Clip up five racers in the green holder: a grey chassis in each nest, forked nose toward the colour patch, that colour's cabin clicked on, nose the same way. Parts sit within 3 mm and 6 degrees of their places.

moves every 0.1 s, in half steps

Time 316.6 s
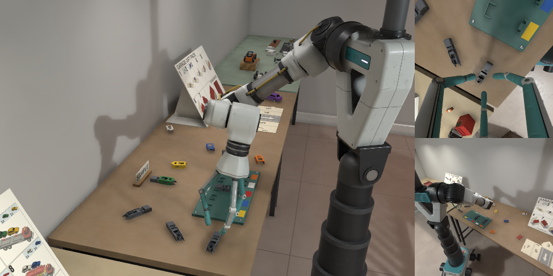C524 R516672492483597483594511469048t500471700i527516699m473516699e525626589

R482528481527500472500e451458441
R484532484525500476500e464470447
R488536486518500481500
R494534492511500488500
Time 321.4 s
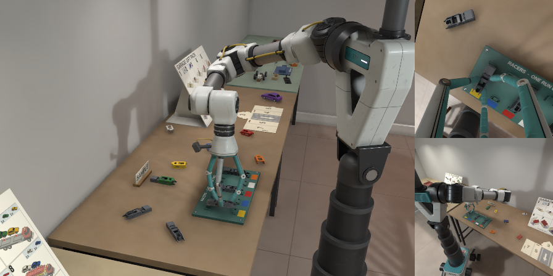C524 R519677529502598482526517595029t500483700i519512700m481512700e528596630

R503510501
R500506500500502500500
R498504501500506500500
R498502501503506501500
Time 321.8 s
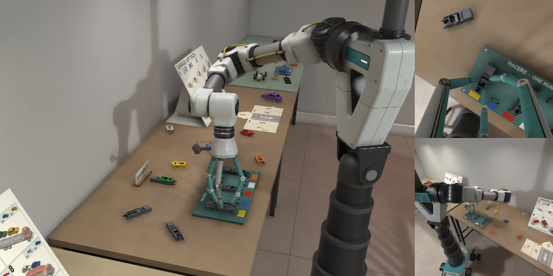C524 R519679530502598481527517595029t500483700i519512700m481512700e529597630

R500502500504502502500
R502504496506500506500
R505506497506500508500
R505506497504498509500
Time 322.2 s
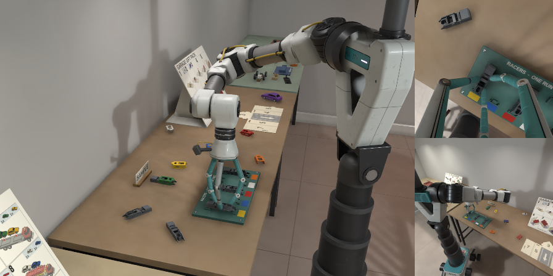C524 R519680530499599484528516595029t500483700i519512700m481512700e528598629

R506504498503496508500
R503500498505496504500e492494496
R503498498510494501500
R503500493518496498500
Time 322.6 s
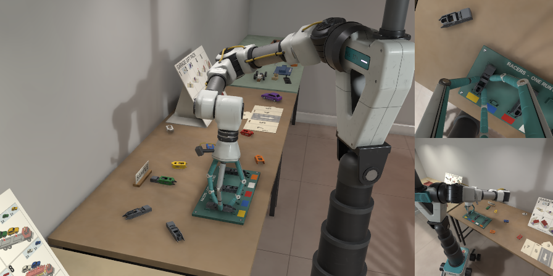C524 R519681530497599486525514596029t500483700i519512700m481512700e526597627

R502500489524498493500
R501500490524500493500
R501500490519502497500
R501498494512500499500
